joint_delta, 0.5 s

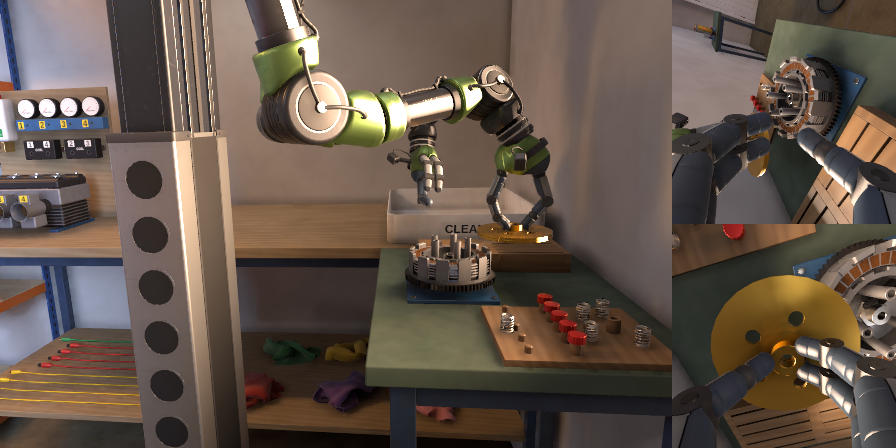R joints -35 9 91 -27 -73 -133, 505 22 984, -4 1 -100, -98 17 4, 16, tips 0 -16 144, 12 17 146, -12 17 146. L joints 23 -13 110 20 -108 -97, 362 173 1015, 9 -87 -48, -20 45 -87, 21, tips 0 20 145, 12 -18 146, -12 -18 146. Torso joints 810. Base. Camera 296 -873 1167, -13 97 -20, 99 12 -3

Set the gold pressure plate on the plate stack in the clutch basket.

R395427600400300768485t500518492i500485494m500485494 L500500500500500500499t500500500i500500500m500501500 B500500500
